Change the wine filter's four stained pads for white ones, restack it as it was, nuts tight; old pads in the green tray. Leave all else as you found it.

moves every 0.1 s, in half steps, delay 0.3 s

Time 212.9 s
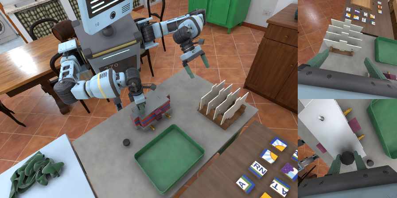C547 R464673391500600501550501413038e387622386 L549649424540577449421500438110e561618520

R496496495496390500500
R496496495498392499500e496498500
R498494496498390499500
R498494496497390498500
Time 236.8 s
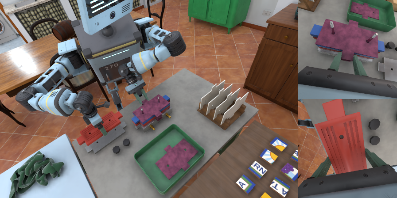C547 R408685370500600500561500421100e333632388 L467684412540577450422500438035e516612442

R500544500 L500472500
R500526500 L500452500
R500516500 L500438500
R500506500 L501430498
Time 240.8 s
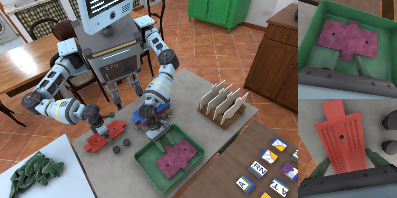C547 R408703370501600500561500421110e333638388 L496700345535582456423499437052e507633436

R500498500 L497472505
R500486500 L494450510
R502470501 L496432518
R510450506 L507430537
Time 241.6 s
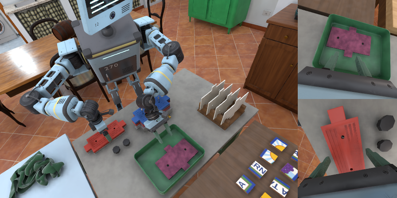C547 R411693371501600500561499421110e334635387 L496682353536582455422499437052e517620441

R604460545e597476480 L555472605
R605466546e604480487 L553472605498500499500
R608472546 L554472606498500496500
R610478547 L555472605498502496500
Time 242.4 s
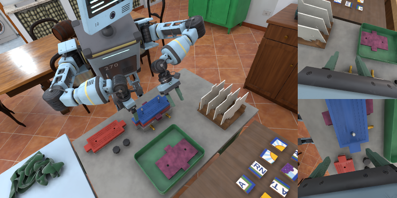C547 R455678391500600500561500421110e378628383 L518669398539578450422500438052e551609477

R568518528e567508525 L518492535
R538538514e535518515 L508496514500500500500
R516552505
R504548500
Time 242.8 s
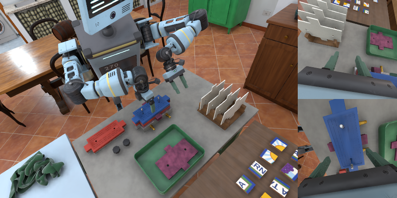C547 R474679399500600500561500421110e398627389 L525665412540577450422500438052e557609492

R500536500 L500502500
R500518500
hold
hold
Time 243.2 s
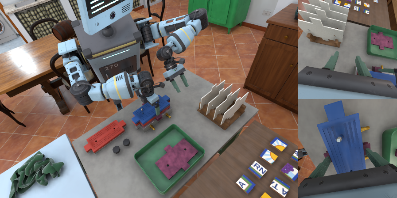C547 R476688400500600500561500421110e400632390 L525665412540577450422500438052e557609493

R500500500500500500480
hold
hold
hold
R500498500
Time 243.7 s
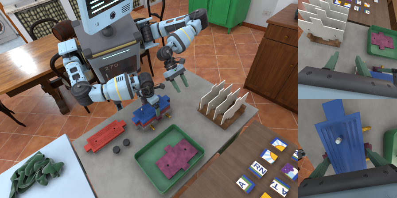C547 R476689400500600500561500421100e400633390 L525665412540577450422500438052e557609493

R500488500
R499472502
R500452500
R500438500
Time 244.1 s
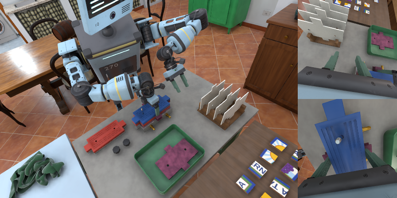C547 R476688400500600500561500421100e400633390 L525665412540577450422500438052e557609493

R500430500
R497430501e499456502
R492432497
R479440492
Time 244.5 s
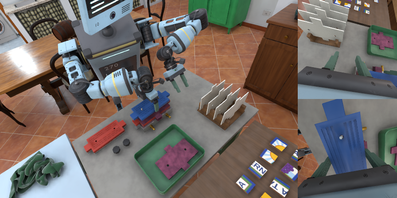C547 R476676400500600500561500421100e400627390 L525665412540577450422500438052e557609493

R453460481
R427482469 L497500501
R409500460 L487498502
R398508456e396508474 L475496503
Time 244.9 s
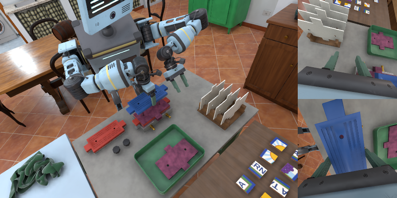C547 R471664398500600500561500421100e395620389 L525665412540577450422500438052e557609493

R396510455e397506481 L452492506
R396508455e394508489 L429488508
R394508455e394512496 L408488512
R394508455e395512503 L394494512
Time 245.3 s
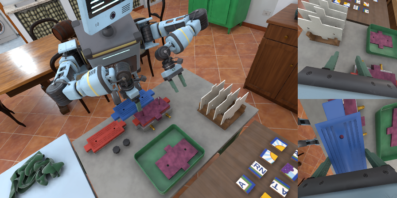C547 R450665388500600500561499421100e373622383 L519664413540577450422500438052e555607489

R395510456e402508510 L391508513
R398508456 L393520514
R407508461 L396534513
R423506469 L400546513502500501500e409512408
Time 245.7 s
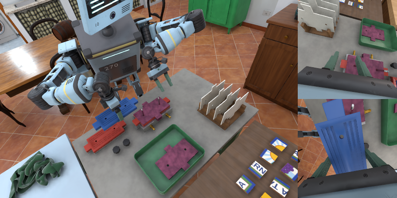C547 R427667378500600500561500421100e350624383 L497663415540576449422500438052e544601470

R448502477 L407554513
R469500486 L414556510
R485500493 L432552503
L454548498
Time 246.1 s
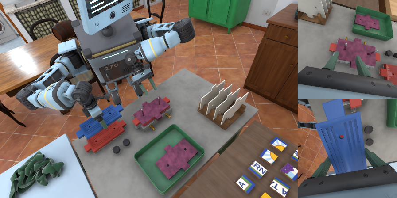C547 R410669371500600500561500421100e335626387 L475672417540577450422500438052e525604450

L485546486
L506544478
L515536479
L512524484
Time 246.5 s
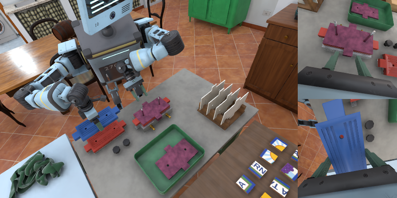C547 R408669370500600500561500421100e334626387 L464683416540576450422500438052e513612441

L507512493
hold
hold
hold
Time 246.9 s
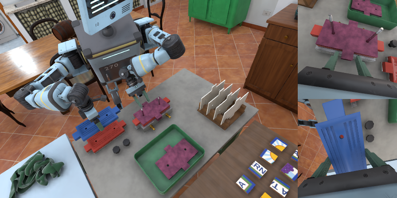C547 R408669370500600500561500421100e334626387 L467689412540577450422500438052e515616441

R500508500
R500520500 L500500500500500500477
R500540500
R500554500e494518501
R500564500e496522502
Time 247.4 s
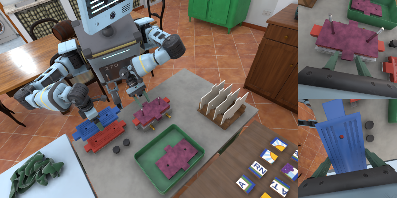C547 R408671370500600500561500421100e334628387 L467689413540577450422500438052e515615441

R501564498498500499500e496526502
R500564500e495528504
R499564502e499524502 L500498500500500500490
R500550500e499518502 L500488500
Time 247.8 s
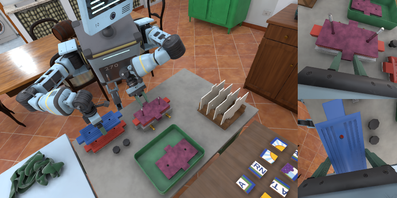C547 R408683370500600500561500421100e333633387 L467689412540577450422500438035e515615441

R500536500 L500474500
R500520500 L500454500
R500514500 L500440500
R500504500 L500432500
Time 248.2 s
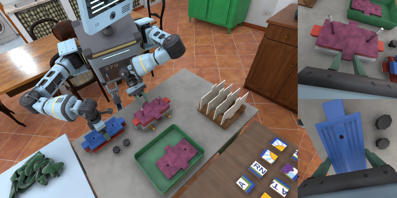C547 R408696370500600500561499421100e333637388 L467687412540577450422500438035e516614441

R500504500498500499510 L501432498
L503434492
L506440483e509462520
L516460458e513476517
